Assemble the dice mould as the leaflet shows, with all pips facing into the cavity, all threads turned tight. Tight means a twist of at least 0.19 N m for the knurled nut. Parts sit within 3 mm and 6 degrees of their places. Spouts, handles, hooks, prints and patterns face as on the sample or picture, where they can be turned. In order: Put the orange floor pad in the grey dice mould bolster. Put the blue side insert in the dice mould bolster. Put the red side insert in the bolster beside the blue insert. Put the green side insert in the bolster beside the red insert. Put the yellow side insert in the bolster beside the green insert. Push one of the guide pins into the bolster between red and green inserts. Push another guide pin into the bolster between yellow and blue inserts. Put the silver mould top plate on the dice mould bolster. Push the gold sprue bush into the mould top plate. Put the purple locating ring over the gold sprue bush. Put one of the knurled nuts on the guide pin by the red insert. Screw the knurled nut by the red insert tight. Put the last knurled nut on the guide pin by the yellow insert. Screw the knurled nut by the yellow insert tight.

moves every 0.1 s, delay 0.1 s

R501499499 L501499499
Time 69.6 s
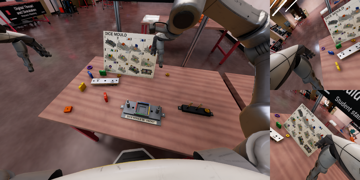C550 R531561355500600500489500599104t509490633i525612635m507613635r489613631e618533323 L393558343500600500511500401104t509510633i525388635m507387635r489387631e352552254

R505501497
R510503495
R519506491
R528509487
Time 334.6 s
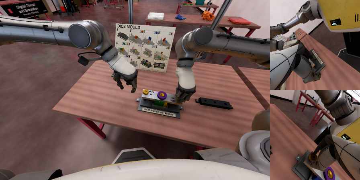C550 R561591316501600500493500400013t515530634i516571636m507548568r489547560e636538306 L495578317500600500407500538023t514476634i516422636m507453580r489456571e390517305

R499499499500532500500t501512497
R499499499500533500500t501512497
R500499499500533501500t501512497
R500499499500532501500t501512497
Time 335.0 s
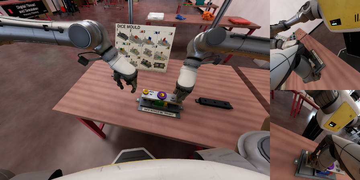C550 R561591316501600499449500414013t515530634i516570635m507548568r489547560e643535296 L495578317500600500407500538023t514476634i516422636m507453580r489456571e389517305

R499499498500525500500t501512497
R499498498501513500500t501512497
R499499499t501512497
Rt501512497
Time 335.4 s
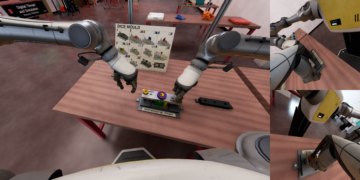C550 R561591316501600499423500437013t515530634i516570635m507548568r489547560e647531286 L495578317500600500407500538023t514476634i516422636m507453580r489456571e389517305

Rt501512497
Rt500506499i501493499
Rt500501500i500499500
Rt500499500i500501500
hold
Rt500499500i500501500
Rt500499500
Rt499496500i500504500
hold
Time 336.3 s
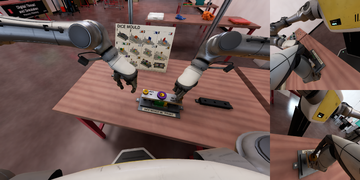C550 R561591316500600499422500437018t515527634i516573636m507548568r489547560e648531286 L495578317500600500407500538023t514476634i516422636m507453580r489456571e389517305

Rt500498500m500499503r500499503
Rm500498507r500498506
Rm500498508r500497507
Rm500500507r500498506
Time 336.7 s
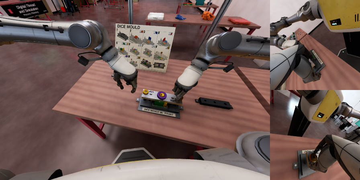C550 R561591316500600499422500437020t514525634i516576636m507546574r489544566e648531286 L495578317500600500407500538023t514476634i516422636m507453580r489456571e389517305

Rm500501505r500499505
hold
Rm500500502
Rm500500502
R499499499500493500500
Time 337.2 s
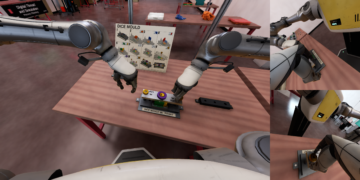C550 R561591316500600499423500437021t514525634i516577636m507547579r489543571e648531286 L495578317500600500407500538023t514476634i516422636m507453580r489456571e389517305

R499499499500481500500
R499499499500472499500
R499499499500468499500
R499499499500468500500
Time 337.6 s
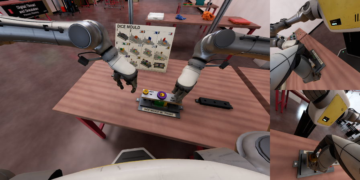C550 R561591316500600500444500417021t514525634i516577636m507547580r489543571e643536295 L495578317500600500407500538023t514476634i516422636m507453580r489456571e389517305

R500499499500468500500
R500499499500468499500
R499499499501467499500
R498499499501467499500
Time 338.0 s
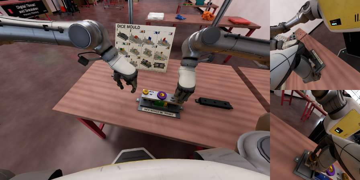C550 R561591316500600500481500402021t514525634i516577636m507547580r489543571e638539303 L495578317500600500407500538023t514476634i516422636m507453580r489456571e389517305

R499499499500475499500
R499499499500488499500
hold
hold
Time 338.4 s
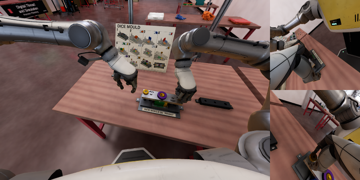C550 R561591316501600500516500401021t514525634i516577636m507547580r489543571e632542311 L495578317500600500407500538023t514476634i516422636m507453580r489456571e390517305

R500499498500500500500
hold
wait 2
Rt501503500i500495499
Rt501505500i500493499
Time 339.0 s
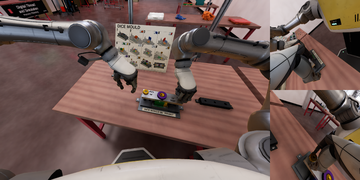C550 R561591316501600500516500401019t514525634i516576636m507547580r489543571e632542311 L495578317500600500407500538023t514476634i516422636m507453580r489456571e390517305

Ri500494500
Rt501504500i500496500
Rt500501500i500499500
Rt500506498i501494498m500500499r500500499
Rt501511497i502489497m500500496r500500497
Rt501512497i502488497
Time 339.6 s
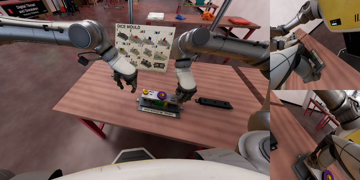C550 R561591316501600500516500401013t515530634i516571635m507547580r489543570e632542311 L495578317500600500407500538023t514476634i516422636m507453580r489456571e390517305

Rt501512497i502487496m500500496r500500497
Rt501512497m500500497r500500497
Rt501512497m500500497r500500497
Rt501512497i501488497m500500497r500500497
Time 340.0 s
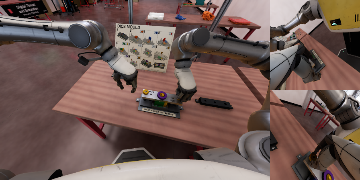C550 R561591316501600500516500401012t515530634i517570635m507547574r489544566e632542311 L495578317500600500407500538023t514476634i516422636m507453580r489456571e390517305

Rt501512497m500500497r500501497
Rt501512497m500500497r500501497
Rt501512497m500500497
Rt501512497m500501497r500501498
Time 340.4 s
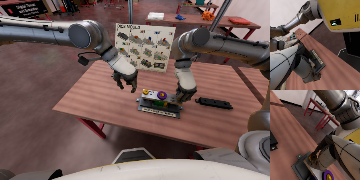C550 R561591316501600500516500401012t515530634i516571635m507547570r489545562e632542311 L495578317500600500407500538023t514476634i516422636m507453580r489456571e390517305

Rt501512497
R500499499500507500500t501512497r500501499
R500499499500519500500t501512497r499501499
R500499499500529500500t501512497
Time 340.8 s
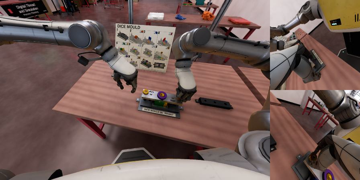C550 R561591316501600500504500400013t515530634i516571635m507548568r489546561e634542308 L495578317500600500407500538023t514476634i516422636m507453580r489456571e390517305

R499500499500532500500t501512497
R499500499500532500500t501512497
R500499499500532500500t501512497
R500499499501533501500t501512497
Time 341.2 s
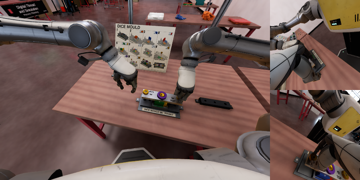C550 R561591316501600499464500407013t515530634i516570635m507548568r488546560e640539302 L495578317500600500407500538023t514476634i516422636m507453580r489456571e389517305

R499499499501533501500t501512497
R500499499500532500500t501512497
R500499499500525500500t501512497
Rt501512497
